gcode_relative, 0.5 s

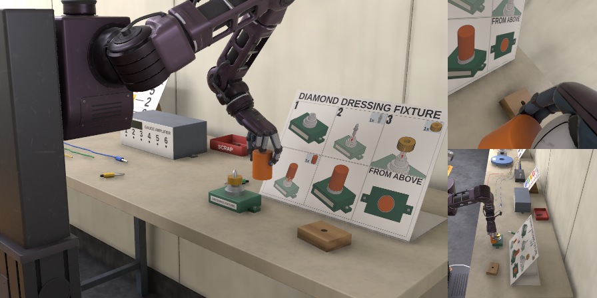R 392 -176 996, 1 0 -100, 17 -99 0, 38, tips 13 14 104, 20 65 105, 5 65 105, -8 34 48, -18 34 43. Base. Camera -503 -943 1322, 69 68 -25, 71 -71 0

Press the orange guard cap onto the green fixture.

G91 G1 X21.8 Y93.2 Z4.5 A-0.3 B0.3 C25.6 S23.6
M100 (thumb) -0.4 -4.0 2.1
M100 (index) -0.4 1.8 0.2
M100 (middle) -0.8 2.0 1.0
M100 (ring) -0.9 1.4 -1.4
